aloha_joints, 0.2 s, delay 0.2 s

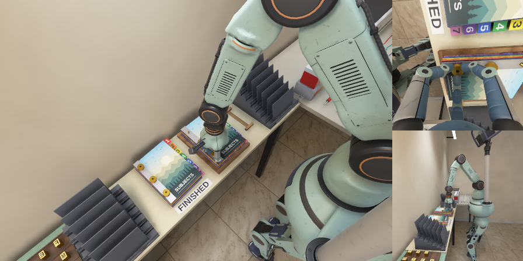R joints -22 31 129 -6 15 61, 343 142 74, 0 0 -100, 84 -55 0, 18, tips 0 -17 146, 15 8 146, -15 8 147. Torso joints 316. Base. Camera 59 434 803, 45 -35 -82, -68 -73 -6
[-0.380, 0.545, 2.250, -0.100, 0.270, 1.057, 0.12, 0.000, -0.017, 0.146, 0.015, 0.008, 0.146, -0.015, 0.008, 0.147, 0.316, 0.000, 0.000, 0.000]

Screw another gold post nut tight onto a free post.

[-0.379, 0.542, 2.253, -0.103, 0.264, 1.962, 0.02, 0.000, -0.007, 0.142, 0.001, 0.003, 0.139, -0.004, 0.001, 0.140, 0.317, 0.000, 0.000, 0.000]
